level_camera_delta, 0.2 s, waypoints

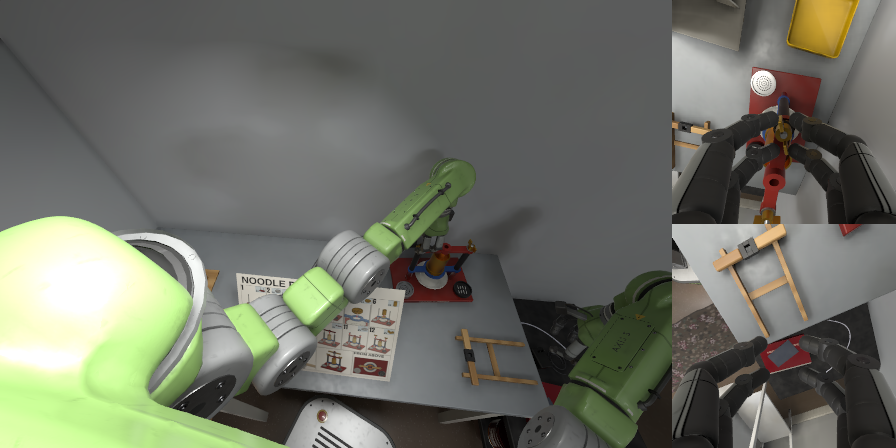R 541 658 176, 0 100 0, 48 0 88, 31, tips 18 -24 147, 18 23 147, -18 23 147, -18 -23 146. L 251 624 441, 0 100 0, -15 0 99, 9, tips 18 12 147, 18 -13 147, -18 -11 146, -18 12 147. Base. Head 28 50. Camera 848, 0 77 64, 100 0 0

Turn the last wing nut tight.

R500500500500500500501t500500500i500501500m500500500r500500500 L500500501500556499496t500500500i500503499m500500500r500499500 B500500500 E499500
